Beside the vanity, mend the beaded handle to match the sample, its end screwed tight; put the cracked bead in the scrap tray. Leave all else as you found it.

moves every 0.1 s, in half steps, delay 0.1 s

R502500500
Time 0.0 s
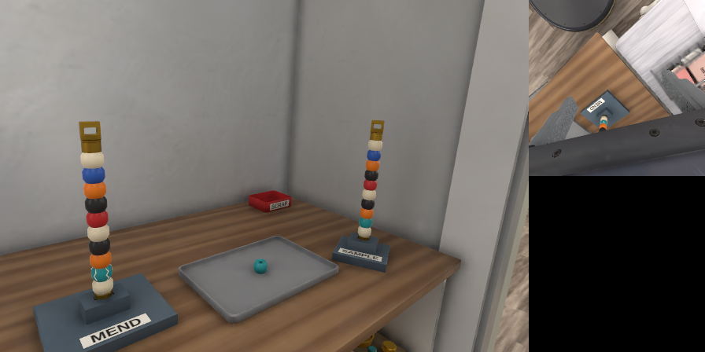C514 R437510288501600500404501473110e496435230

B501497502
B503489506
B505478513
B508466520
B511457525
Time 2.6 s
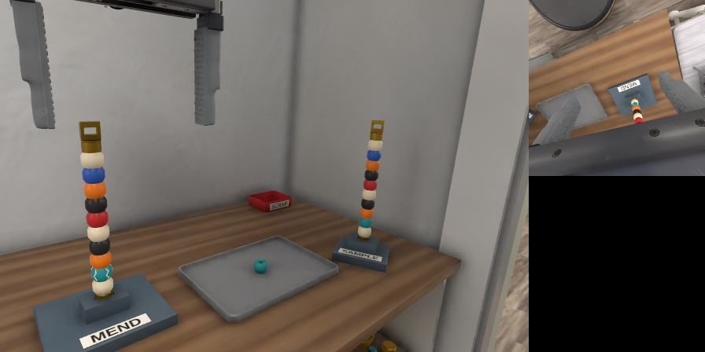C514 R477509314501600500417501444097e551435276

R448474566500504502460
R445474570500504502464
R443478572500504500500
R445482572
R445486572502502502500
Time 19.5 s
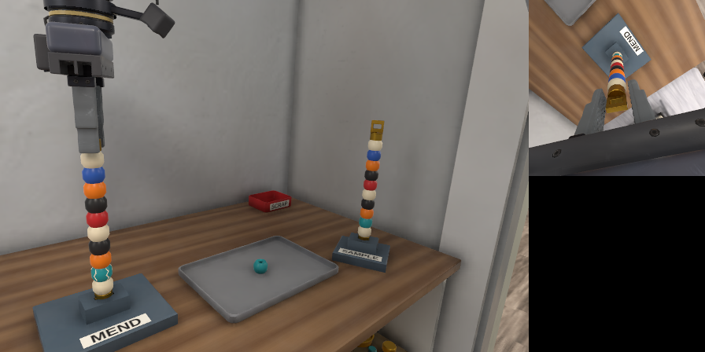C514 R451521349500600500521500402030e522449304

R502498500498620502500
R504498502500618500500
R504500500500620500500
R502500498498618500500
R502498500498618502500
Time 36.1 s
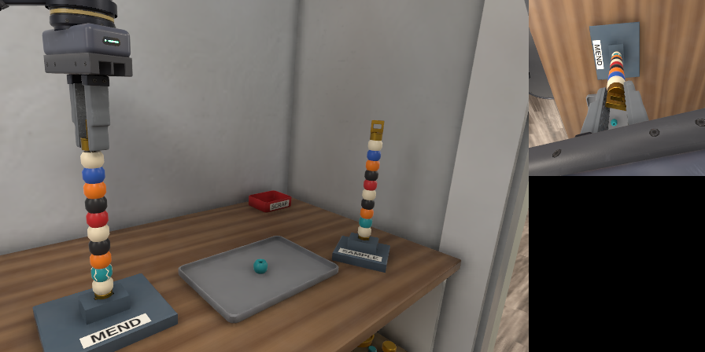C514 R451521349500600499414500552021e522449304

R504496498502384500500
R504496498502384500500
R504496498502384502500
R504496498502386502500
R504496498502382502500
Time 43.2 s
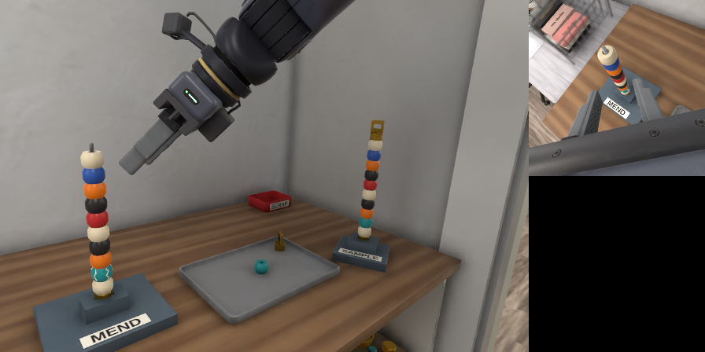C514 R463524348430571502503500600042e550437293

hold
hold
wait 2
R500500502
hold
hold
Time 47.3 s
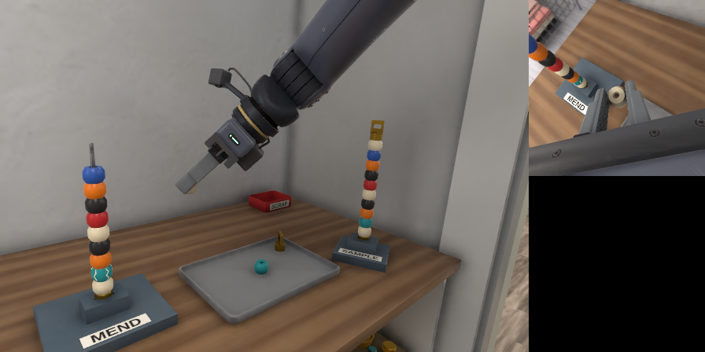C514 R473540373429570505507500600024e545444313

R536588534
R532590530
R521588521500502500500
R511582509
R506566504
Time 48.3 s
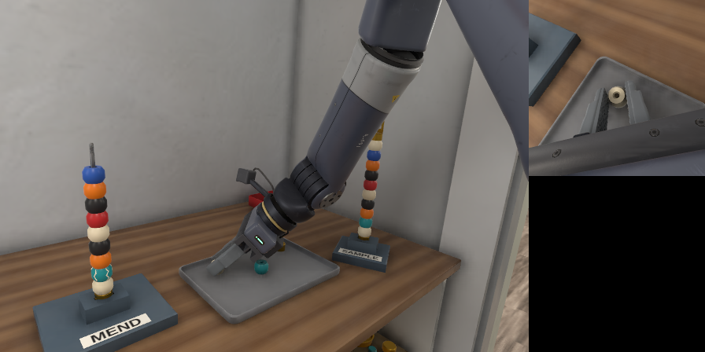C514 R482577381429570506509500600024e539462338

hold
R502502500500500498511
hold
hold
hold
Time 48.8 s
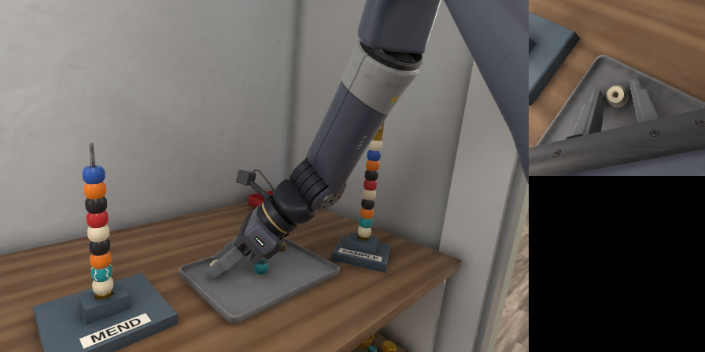C514 R482577381429571506509501600035e539462339

R500490498
R500474498
R500450494502500500507
R495424486
R486412471
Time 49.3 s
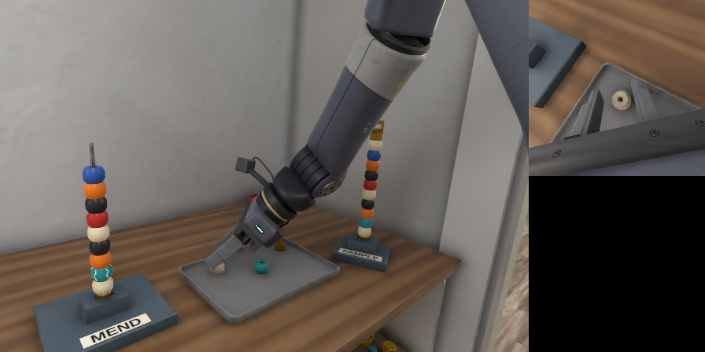C514 R482570381430571507509500600042e540459335

R475416450498498500500
R464422436498496500500
R461424430500494500500
R461424430
R463426432500496502500
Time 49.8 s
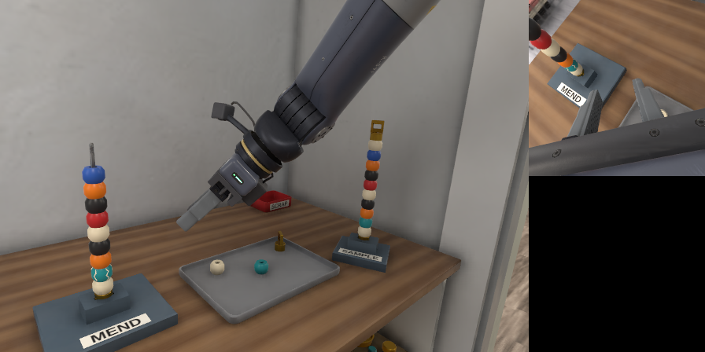C514 R473548366430571505506500600042e543445315

R464428434
R462430438500496500500
R459442451500496500500
R456460467
R453478481
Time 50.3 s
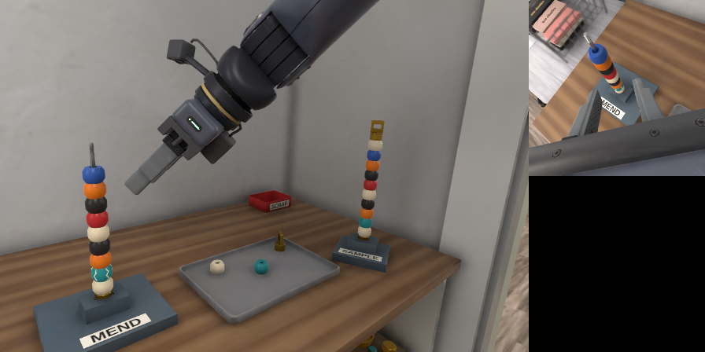C514 R463531351429571503504499600042e547438298

R449490491
R452496499
R458498501
R472498500
hold
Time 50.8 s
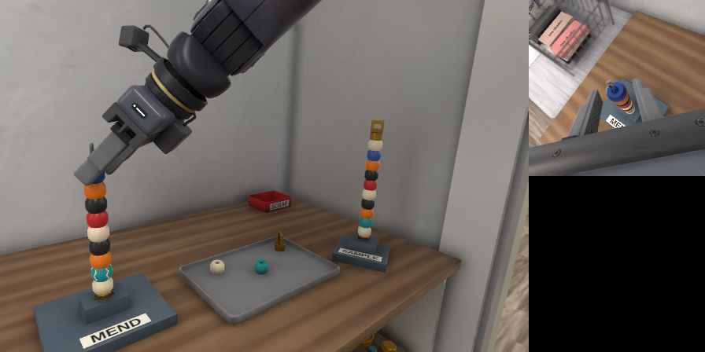C514 R449529349430571503503500600042e542439298

hold
hold
hold
R502500500498500500475
hold
hold
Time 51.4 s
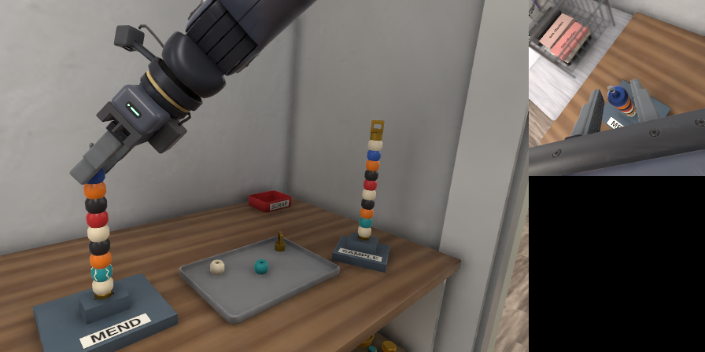C514 R449529349429571502503500600032e541440299

hold
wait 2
R502496500500500500492
R502482500
R502462500
R502434500
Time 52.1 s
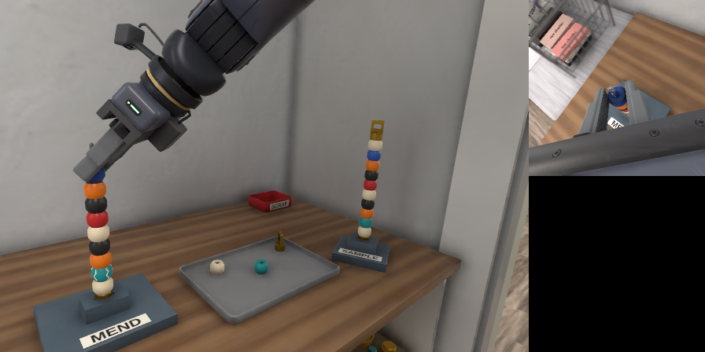C514 R449527349429571502504501600024e542440298

R506414504
R529424520
R553452541
R566496554
R570534559
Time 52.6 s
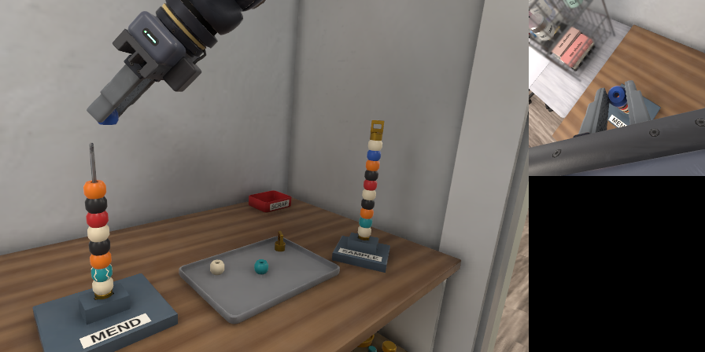C514 R454510353429571502503500600024e549437294

R566564556500504500500
R559576550502508500500
R555582546502508500500
R555584544500508500500
R555586544500508500500
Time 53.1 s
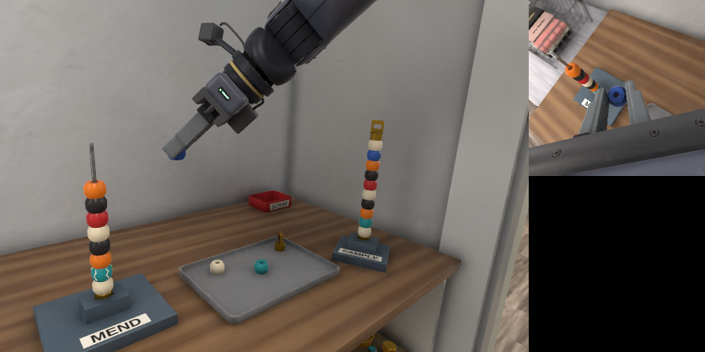C514 R471526367429570505507500600024e549439303

R553584545500508500500
R553582545500508498500
R553582543500506498500
R551586539502506500500
R544588535502508500500
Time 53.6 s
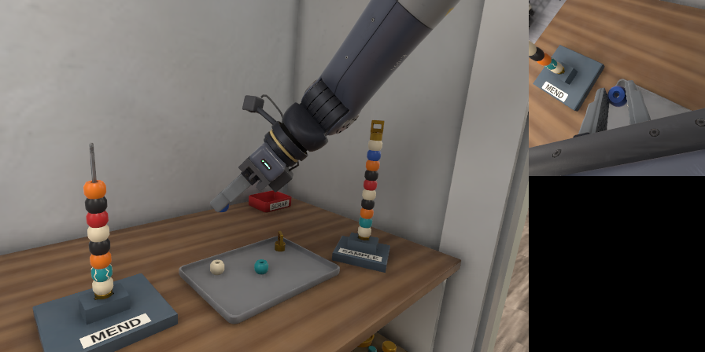C514 R486549379430571509514501599024e547446319

R532590526
R517586515
R508572505
R502552500
R500532498
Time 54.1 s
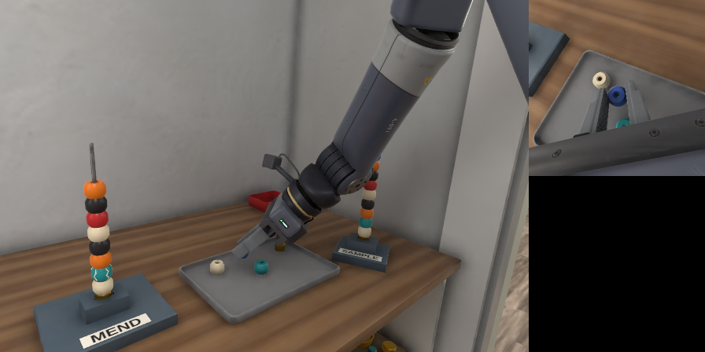C514 R493572385430570512517500599024e546458336

R500516498
R502506500
hold
hold
R502502498500500498511
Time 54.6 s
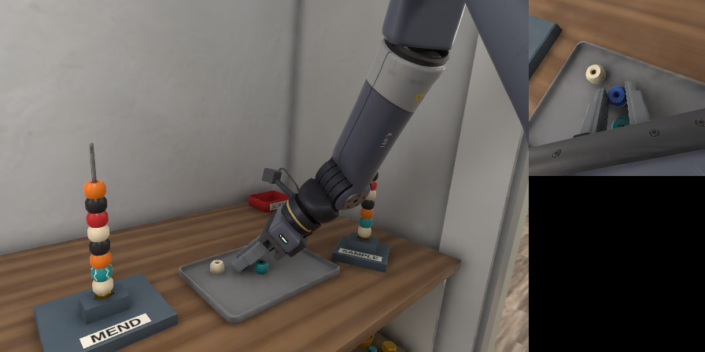C514 R493577385430570512517500599024e545461339

hold
hold
R500500500
R500490500
R500472500
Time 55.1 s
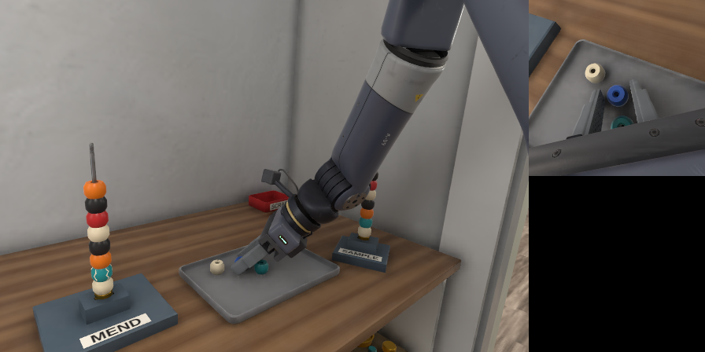C514 R493577385430571512517500599035e545461339

R497448492500500500507
R489422481500498502500
R473414462500496502500
R456424443500494500500
R445432430500492500500
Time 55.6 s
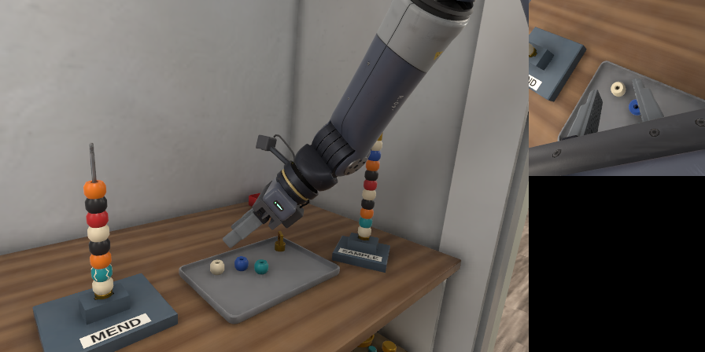C514 R490562381430570511516500599042e546452328

R441436426500490500500
R443436426500490500500
R441436424498492500500
R443438428498492500500
R443442432500490502500
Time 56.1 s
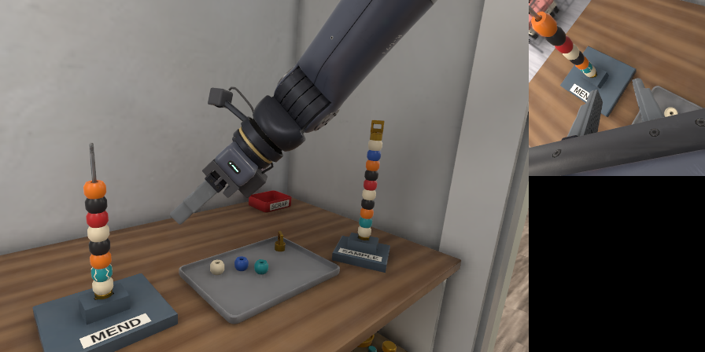C514 R472543360430571505508500600042e545442308

R446452445500492502500
R449466463
R449480479
R443490490
R448496495
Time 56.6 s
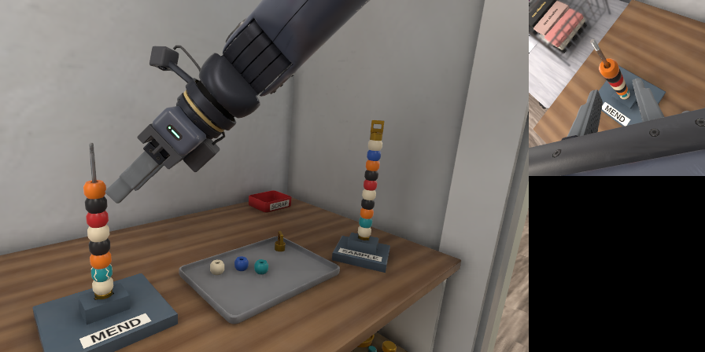C514 R457534349429571502504500600042e544439299

R456496499
R472498500
R488498501
hold
hold
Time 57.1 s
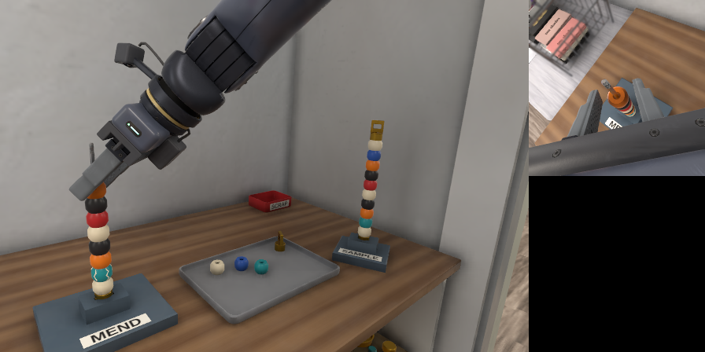C514 R449533349429571502503500600042e539441301

hold
R502500500500498500475
hold
hold
R502498500
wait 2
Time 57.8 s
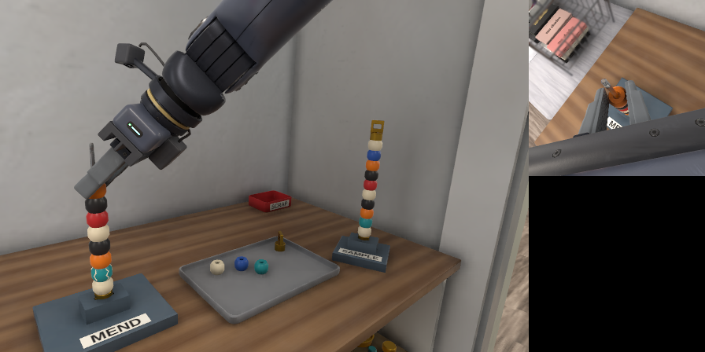C514 R449533349429571502503500600024e539441301

R502492500500500500492
R502482500
R502462500
R502442500
R502426500
R502420500
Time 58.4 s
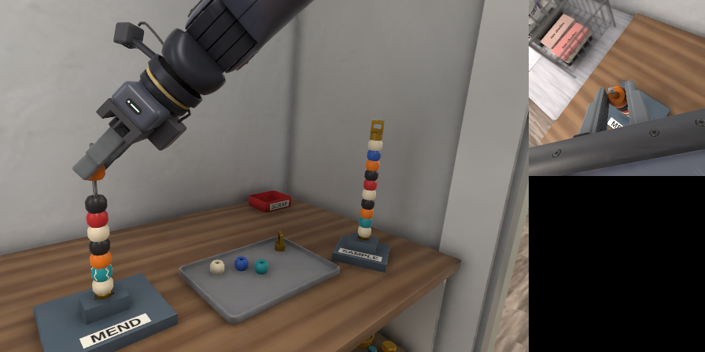C514 R449526349429571502503500600024e542439298

R515426511
R536442532
R556474552
R564510562500502500500
R564542564500508500500
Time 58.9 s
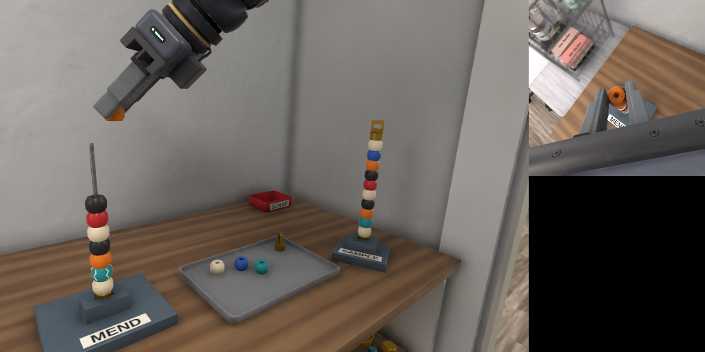C514 R454510354429571502503500600024e549437295

R560560562500516500500
R558568560500522500500
R558574558500522500500
R558574556502520500500
R556574556502520500500
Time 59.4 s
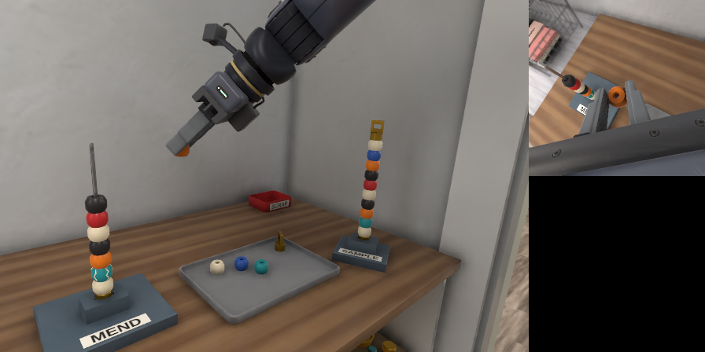C514 R472525372430570511516501599024e549439303

R556574556500520498500
R558574556500520498500
R556570554500520500500
R556572556500520500500
R554574553500520500500
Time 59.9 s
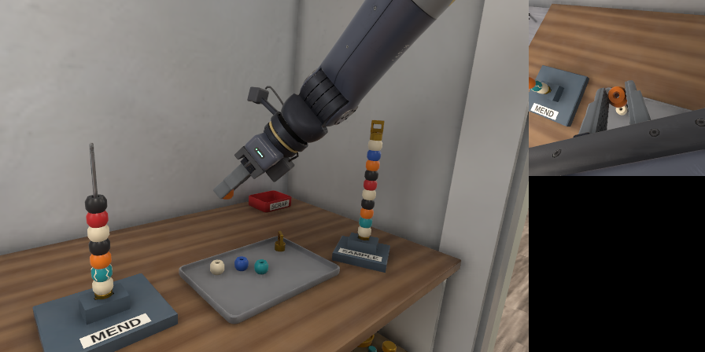C514 R485544385433571523532500595024e548445317

R547572545500518500500
R534574534500514500500
R521578521
R513576509
R504562504
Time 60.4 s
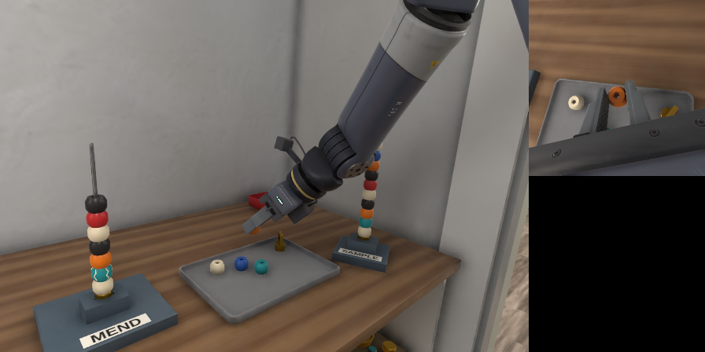C514 R497566398437571532546501589024e547455333

R500542500
R500522498
R502508498
R502502498
hold
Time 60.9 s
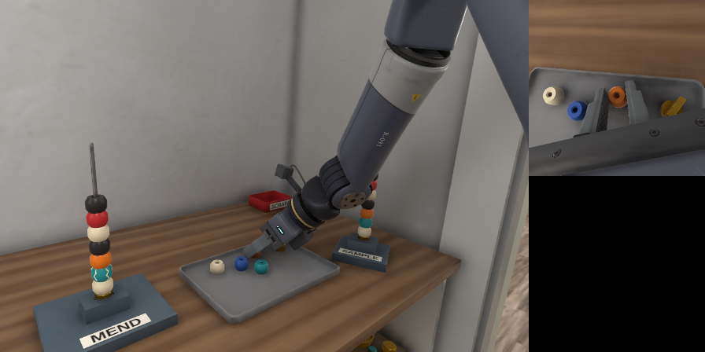C514 R498577398437570533546501589024e546461340

hold
R502502498500500500511
hold
hold
R500498500
R500488500
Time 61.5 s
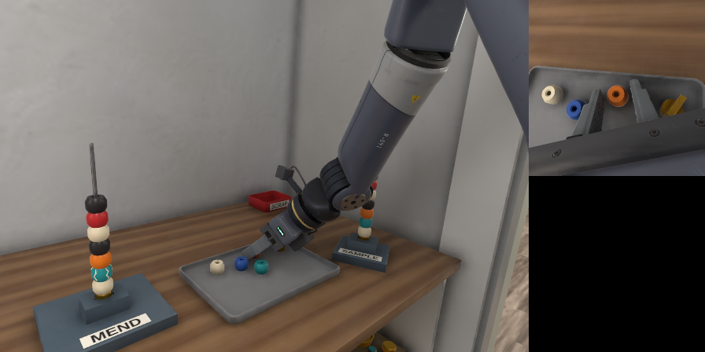C514 R498577398437570533546500589035e546461340

R500474500
R497452492500500500507
R491430485
R478426465500492500500
R460440441500482500500
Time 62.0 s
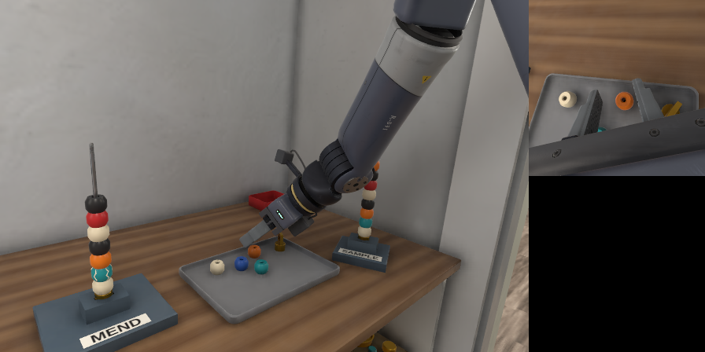C514 R497567397437570533546500589042e547455333

R447450423500478500500
R442454416500478500500
R442452412500476500500
R442454412500476500500
R442454414500478500500
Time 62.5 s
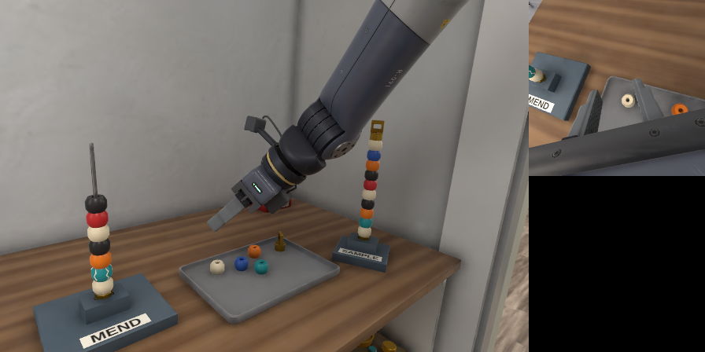C514 R483553377432571520529500596042e545445317

R442454414500478500500
R444456418498476500500
R445460424498474502500
R446466439500480502500
R447476457
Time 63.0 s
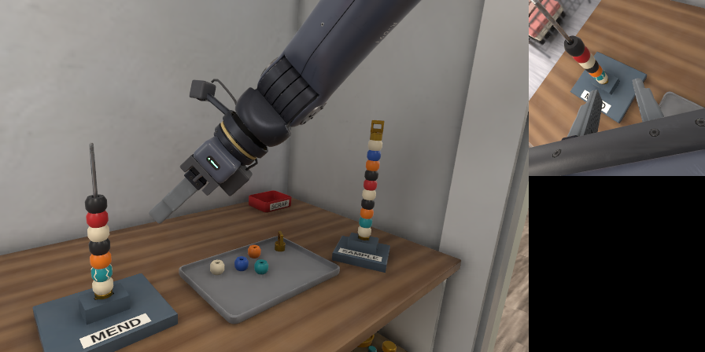C514 R469543357430571507510500600042e544440304

R448486477
R447492490498498500500
R450496499
R456498501
R472498500
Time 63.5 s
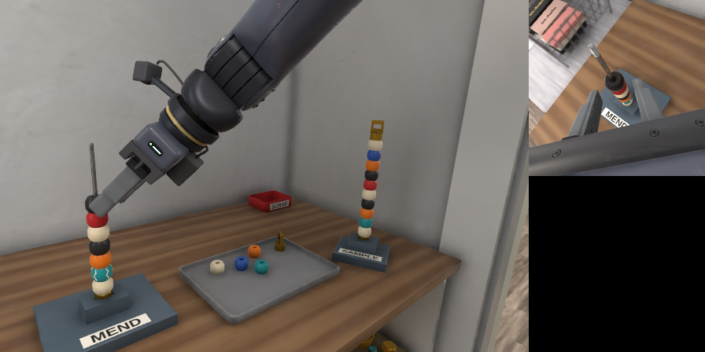C514 R452538349429571502503500600042e539441302

hold
R500498500
hold
hold
R502498500500500500475
hold
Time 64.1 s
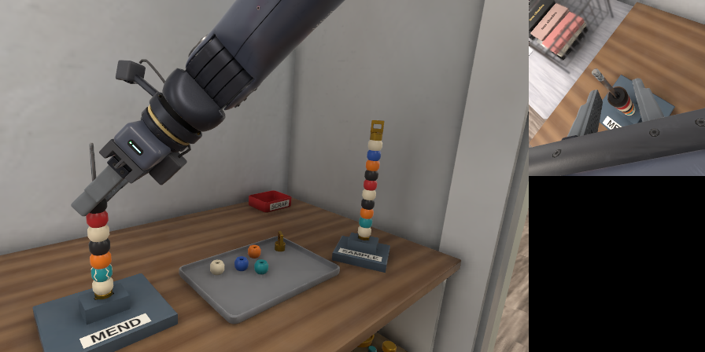C514 R449538349429571502503500600042e537442303

hold
hold
hold
hold
R502492500500500502492
R502476500
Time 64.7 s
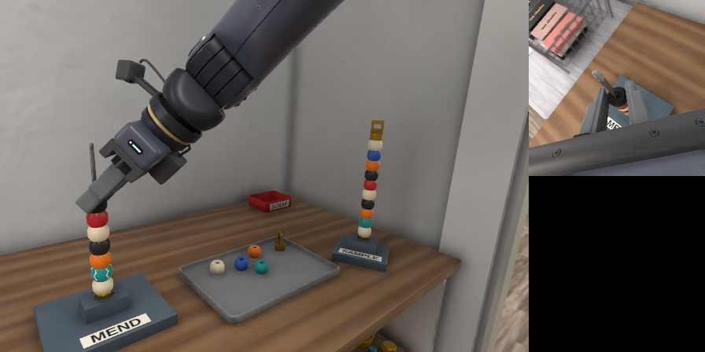C514 R449538349429571502503500600024e537442303

R502450500
R502424500
R504408500
R504404500
R517416509
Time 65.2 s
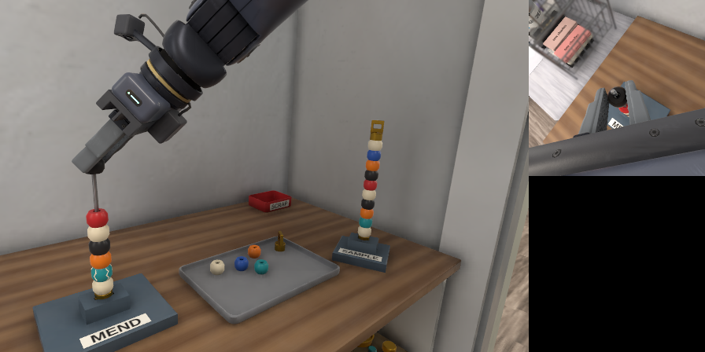C514 R449523349429570502503500600024e543439297

R542438521
R562474532500500500500
R575516537
R571548535500502500500
R562572532
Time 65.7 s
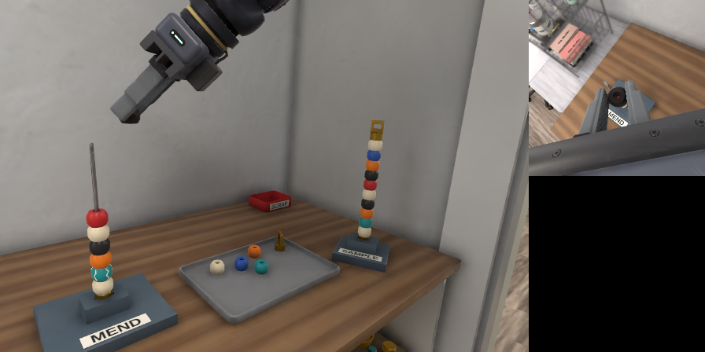C514 R458510354429570502503500600024e551437293

R552582529500504498500
R548586527
R546584525502502500500
R548586523502502500500
R548586523500504500500
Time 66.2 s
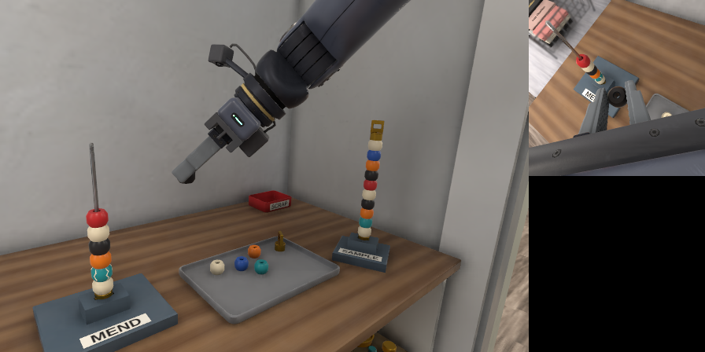C514 R475533363429570503505500600024e549439303

R546584523
R544588523500502498500
R542590521500504498500
R533590516
R521586509
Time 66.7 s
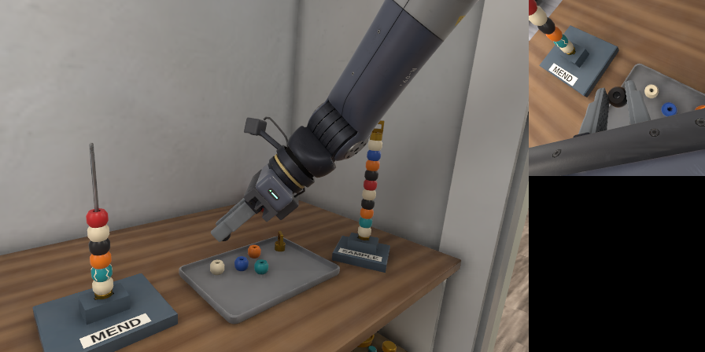C514 R487557369429571505508501600024e547446320

R508574503502500500500
R504558502
R502540500
R500524500
R500510498
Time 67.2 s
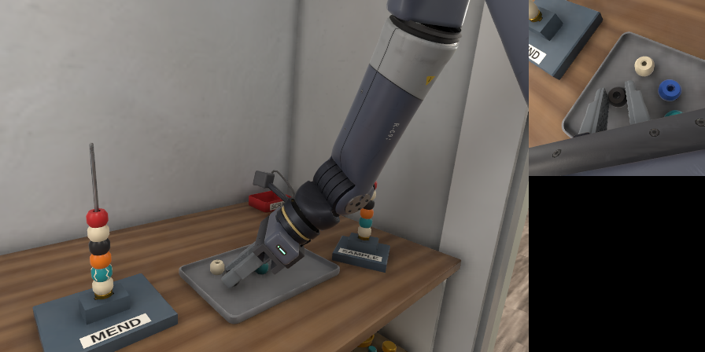C514 R490575370429570506508500600024e543457334

R500504498
hold
hold
R502504498500500500511
hold
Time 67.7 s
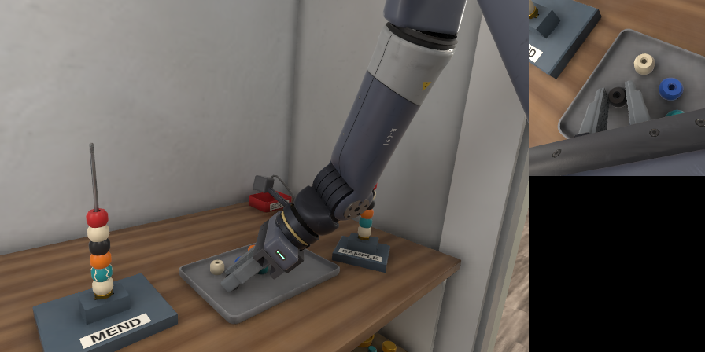C514 R490576370429570506508500600024e543457335

R500500500
hold
R500488498
R500474498
R496452494500500500507
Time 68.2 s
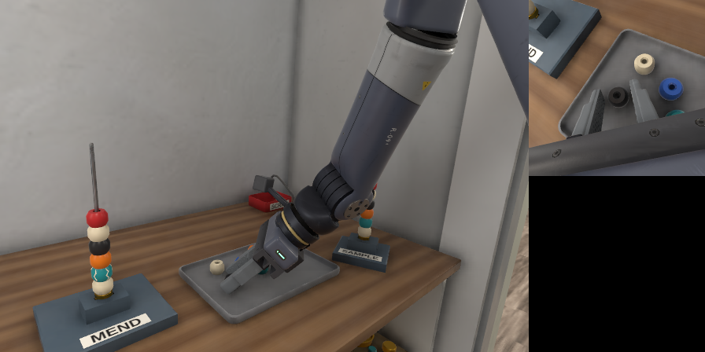C514 R490576370429570506508500600035e543457335

R487426489
R470416474500498500500
R449424455500496500500
R434438442500496500500
R430440441500496500500
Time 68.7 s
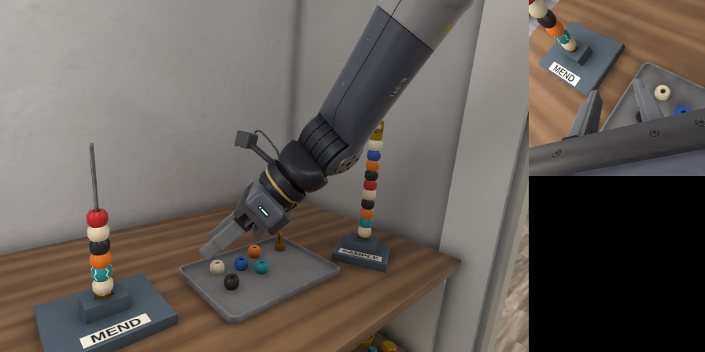C514 R481557363429571505507500600042e544447319

R432444444500494500500
R432446448
R439458458498496502500
R444472472
R445484488
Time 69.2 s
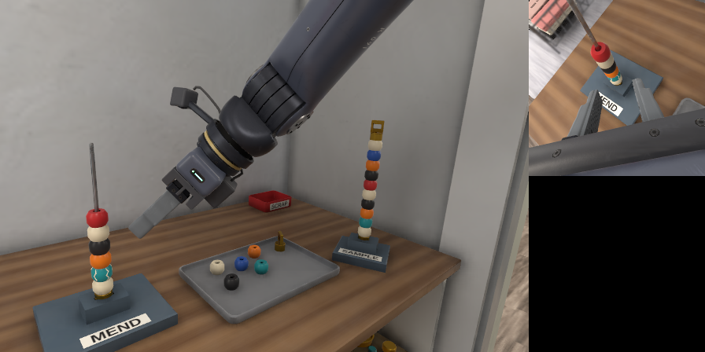C514 R463544350429571502503500600042e542441304

R445492494500500500500
R450496497
R458498501
R472498502
hold
